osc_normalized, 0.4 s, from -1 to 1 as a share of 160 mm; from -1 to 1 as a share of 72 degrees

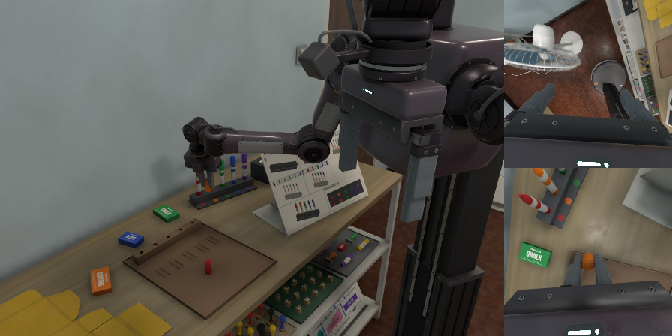R 381 -552 961, -15 -16 -98, -75 67 1, 20. L 397 345 1416, 0 0 -100, 0 -100 0, 110. Base. Camera 670 701 1647, -30 -84 -44, -94 34 -1

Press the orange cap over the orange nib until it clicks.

[-0.174, -0.645, 0.136, 0.002, 0.000, -0.143, 0.99, 0.001, -0.003, 0.000, 0.000, 0.000, 0.000, -1.00, 0.000, 0.000, 0.000]
